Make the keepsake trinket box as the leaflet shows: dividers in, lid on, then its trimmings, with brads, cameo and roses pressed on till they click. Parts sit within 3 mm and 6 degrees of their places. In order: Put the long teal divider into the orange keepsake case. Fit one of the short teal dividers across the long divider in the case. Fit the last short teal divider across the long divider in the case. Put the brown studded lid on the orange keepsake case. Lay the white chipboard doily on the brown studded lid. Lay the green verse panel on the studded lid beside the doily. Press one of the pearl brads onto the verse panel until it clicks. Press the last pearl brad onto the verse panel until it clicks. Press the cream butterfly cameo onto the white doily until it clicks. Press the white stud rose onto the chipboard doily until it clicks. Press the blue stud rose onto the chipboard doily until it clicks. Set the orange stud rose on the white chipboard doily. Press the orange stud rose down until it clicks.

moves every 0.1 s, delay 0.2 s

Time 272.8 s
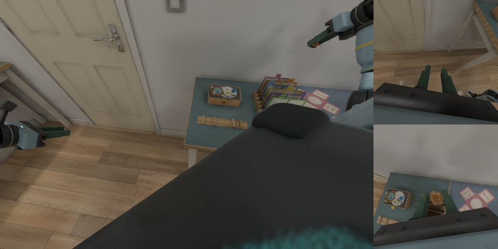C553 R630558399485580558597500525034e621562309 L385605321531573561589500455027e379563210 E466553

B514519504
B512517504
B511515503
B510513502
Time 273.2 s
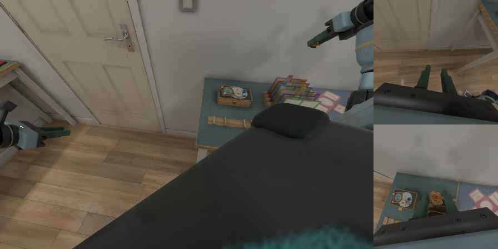C553 R630558399485580558597500525034e621562309 L385605321531573561589500455027e379563210 E466553

B508511502
B506509502
B505507502
B504505501
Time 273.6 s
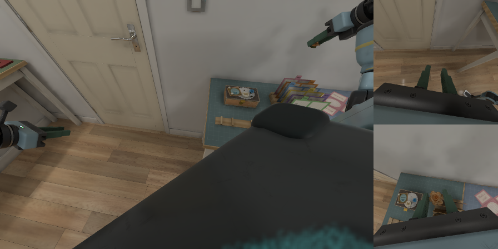C553 R630558399485580558597500525034e621562309 L385605321531573561589500455027e379563210 E466553

hold
B501501500
hold
hold
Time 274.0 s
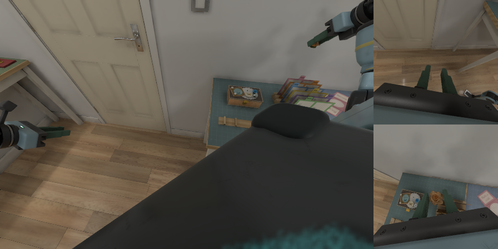C553 R630558399485580558597500525034e621562309 L385605321531573561589500455027e379563210 E466553

hold
R488503501500499500500
R475507502501498500500
R464510504501497500500
